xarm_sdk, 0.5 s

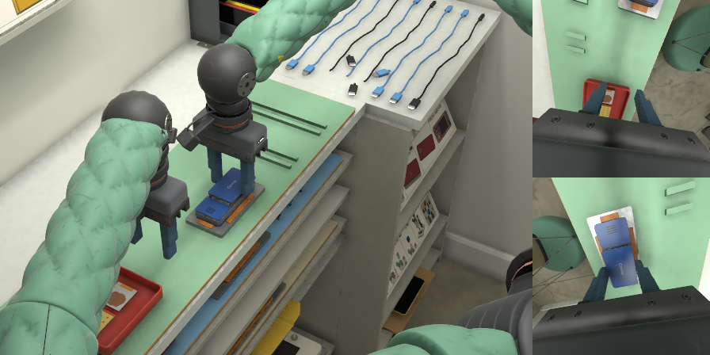R 632 147 51, 0 0 -100, 98 19 0, 47. L 591 350 90, 0 0 -100, -98 -21 0, 50. Camera -62 828 901, 51 -56 -66, -74 -67 0
right.set_servo_cartesian([632.4, 146.6, 51.0, 180.0, 0.2, 101.2])
right.set_gripper_position(365)
left.set_servo_cartesian([591.5, 350.2, 90.2, 179.9, 0.2, -78.1])
left.set_gripper_position(385)

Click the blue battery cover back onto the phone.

right.set_servo_cartesian([631.9, 148.5, 45.1, 179.9, 0.2, 101.2])
right.set_gripper_position(301)
left.set_servo_cartesian([591.3, 350.6, 90.0, 179.8, 0.1, -78.1])
